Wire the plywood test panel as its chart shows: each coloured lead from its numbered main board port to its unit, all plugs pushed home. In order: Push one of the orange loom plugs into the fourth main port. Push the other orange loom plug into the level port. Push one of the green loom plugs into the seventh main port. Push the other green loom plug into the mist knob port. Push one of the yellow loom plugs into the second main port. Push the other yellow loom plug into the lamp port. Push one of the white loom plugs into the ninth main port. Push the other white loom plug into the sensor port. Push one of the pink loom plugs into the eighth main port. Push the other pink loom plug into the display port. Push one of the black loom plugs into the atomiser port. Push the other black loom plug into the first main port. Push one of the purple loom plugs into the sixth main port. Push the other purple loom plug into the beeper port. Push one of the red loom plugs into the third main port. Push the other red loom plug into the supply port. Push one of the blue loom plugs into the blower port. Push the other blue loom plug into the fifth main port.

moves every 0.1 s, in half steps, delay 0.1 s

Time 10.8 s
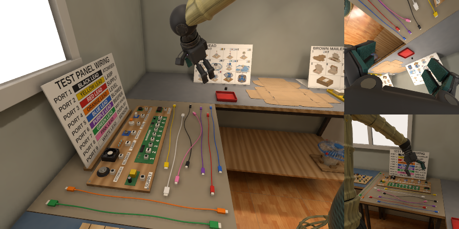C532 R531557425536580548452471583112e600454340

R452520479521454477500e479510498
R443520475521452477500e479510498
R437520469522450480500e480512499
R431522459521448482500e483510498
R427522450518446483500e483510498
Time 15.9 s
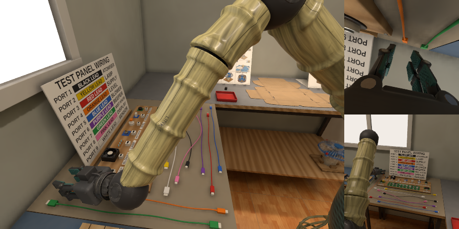C532 R428609332414536536461500408035e548498347

R497522501
R503512499
R500508500
hold
hold
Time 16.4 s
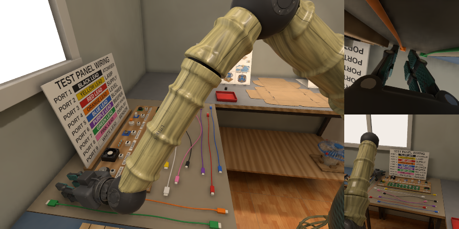C532 R427614332414536536461500408026e545502347

R500506500500500500490
R500506500500500500490
R500506500501500498490
R500506500501500498492
R500504500498500499492
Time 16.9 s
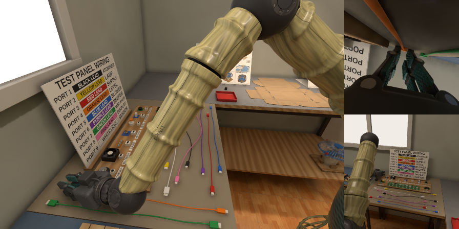C532 R427614332414535536461500408016e545502347

R501504503498500499494
R501504503501500498494
R499504502501500498494
hold
R501504503
